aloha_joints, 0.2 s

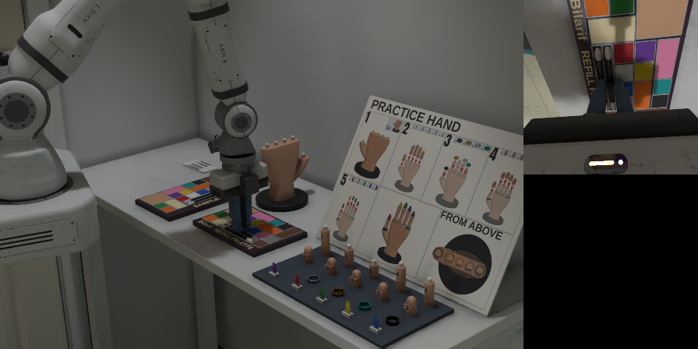R joints 3 41 128 -1 11 -110, 459 -21 30, 0 0 -100, 95 30 0, 13. Torso joints 522. Base. Camera -34 -1532 737, 31 88 -35, 94 -35 -4
[0.052, 0.713, 2.234, -0.009, 0.195, -1.921, 0.11, 0.522, 0.000, 0.000, 0.000]

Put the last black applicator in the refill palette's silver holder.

[0.052, 0.643, 2.260, -0.007, 0.239, -1.922, 0.11, 0.522, 0.000, 0.000, 0.000]
